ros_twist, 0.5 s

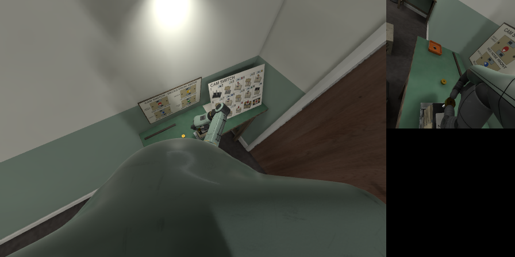R 507 -154 88, 0 2 -100, 26 96 2, 8, tips 22 36 129, 24 73 130, 8 53 76, -13 51 68. Camera 92 -14 965, 44 -10 -89, -22 -98 0

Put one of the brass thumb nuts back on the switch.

twist: {linear: {x: -0.004, y: 0.003, z: -0.027}, angular: {x: 0.00, y: 0.00, z: 0.00}}
gripper: {position: 0.000}
thumb: {thumb_x: 0.000, thumb_y: 0.000, thumb_z: 0.000}
index: {index_x: 0.000, index_y: 0.000, index_z: 0.000}
middle: {middle_x: 0.000, middle_y: 0.000, middle_z: 0.000}
ring: {ring_x: 0.000, ring_y: 0.000, ring_z: 0.000}
